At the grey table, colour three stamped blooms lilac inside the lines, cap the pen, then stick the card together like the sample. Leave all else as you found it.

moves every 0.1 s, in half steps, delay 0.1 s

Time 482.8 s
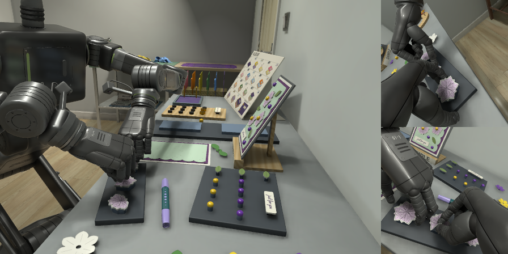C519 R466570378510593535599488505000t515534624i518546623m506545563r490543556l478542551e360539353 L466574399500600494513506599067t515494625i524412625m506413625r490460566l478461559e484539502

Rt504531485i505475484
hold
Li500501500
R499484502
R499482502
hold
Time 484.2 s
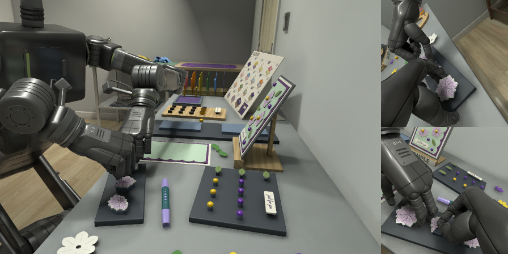C519 R466568378511593535599487505000t511537623i519542622m506545563r490543556l478542551e360539353 L466574399500600494513506599068t515494625i524411625m506411626r490460566l478461559e484539502

R500496500498494508500t500496500i500501499 Lm501499501
R503496499498488517500i499503501
R505496498499488520500t501499499i499504500 Li500504501
R504494500498492517500t501497499i498509501m500499502r500499501l500499501 Lm500500501
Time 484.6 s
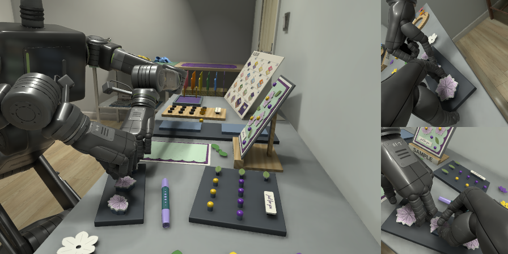C519 R466568378499594535599497512000t511531624i518545622m506545563r490543556l478542551e366537354 L466574399500600494513506599068t515494625i524411626m507411625r490460566l478461559e484539502

R502494501497496510500t503491500i498519503m500499505r501497503 Li500504500
Rt504485500i498523503m500498507r500498506l501498505 Li500505500m500501501
R500500504t503483501i498526503m500500503r500499504l501499504
R501502503t502489501i499519501m500498504r500500503l501499506 Lm500501501
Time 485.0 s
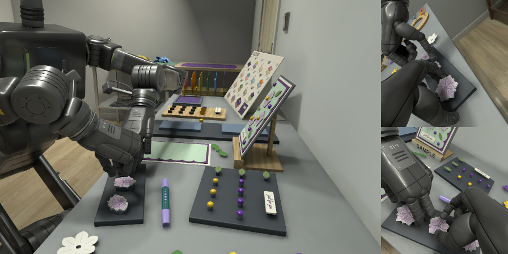C519 R467567378496594534599499513027t515515624i516571625m506544569r490540561l478540555e368536354 L466574399500600494513506599067t515494625i524413626m506412625r490460566l478461559e484539502

R501502503t500496500m500499504r500501504
Rm500500505l500499504 Lm500501501
R501502503t500501500r500501503l500500502
Rm500501502r500500502l500500501
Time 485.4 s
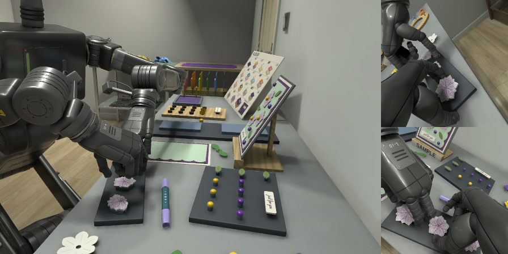C519 R467568378496594534599499513032t515514624i515579625m506543573r490541564l478539559e369536354 L466574399500600494513506599067t515494625i524413626m506412625r490460566l478461559e484539502

R499502502
R499502502r500499501
R499504502 Lm500501502
R499504502
